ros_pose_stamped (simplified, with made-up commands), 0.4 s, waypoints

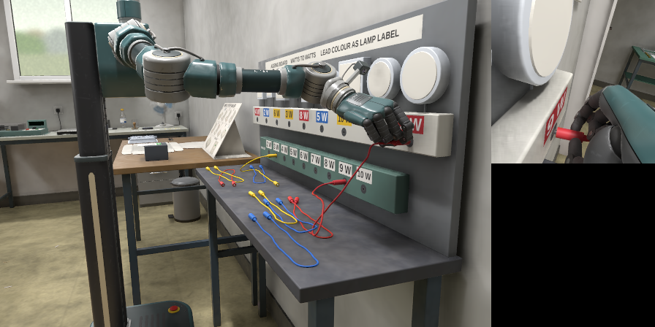R 574 -668 987, 49 -22 -84, 3 -96 27, 0, tips 14 36 106, 18 57 108, 7 46 62, -10 44 56, -22 42 51. Base. Camera 127 -1269 1085, 22 96 -18, 97 -23 -3
pose: {position: {x: 0.5737, y: -0.6677, z: 0.9875}, orientation: {x: 0.959, y: 0.048, z: 0.251, w: 0.126}}
gripper: {position: 0.0002}
thumb: {thumb_x: 0.0135, thumb_y: 0.0362, thumb_z: 0.1055}
index: {index_x: 0.0184, index_y: 0.0571, index_z: 0.1083}
middle: {middle_x: 0.0066, middle_y: 0.0457, middle_z: 0.0620}
ring: {ring_x: -0.0101, ring_y: 0.0435, ring_z: 0.0556}
little: {little_x: -0.0220, little_y: 0.0416, little_z: 0.0506}
base: {forward: 0.0000, left: 0.0000, turn_left: 0.000}

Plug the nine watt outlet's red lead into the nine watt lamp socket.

pose: {position: {x: 0.5755, y: -0.6622, z: 0.9883}, orientation: {x: 0.959, y: 0.052, z: 0.249, w: 0.124}}
thumb: {thumb_x: 0.0206, thumb_y: 0.0585, thumb_z: 0.0896}
index: {index_x: 0.0235, index_y: 0.0347, index_z: 0.0910}
middle: {middle_x: 0.0066, middle_y: 0.0457, middle_z: 0.0613}
ring: {ring_x: -0.0102, ring_y: 0.0436, ring_z: 0.0556}
little: {little_x: -0.0223, little_y: 0.0425, little_z: 0.0507}
base: {forward: 0.0001, left: 0.0000, turn_left: 0.002}
